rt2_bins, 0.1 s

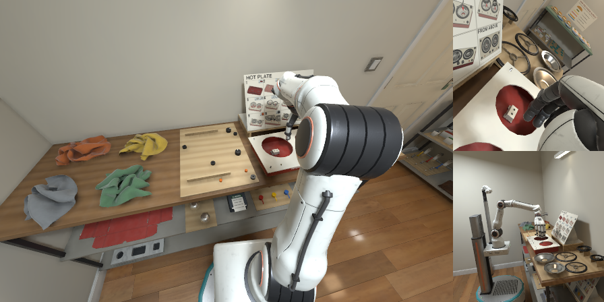R 586 -261 135, -9 -2 -100, 17 -99 0, 75, tips 21 18 177, 30 114 178, 6 115 178, -18 121 173, -39 118 155. Base. Head -5 45. Camera 22 149 621, 70 -6 -71, -9 -100 0

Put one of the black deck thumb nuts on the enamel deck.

0 128 128 128 128 128 128 115 128 128 128 128 128 128 128 128 128 128 126 128 128 128 128 128 128 128 128 128
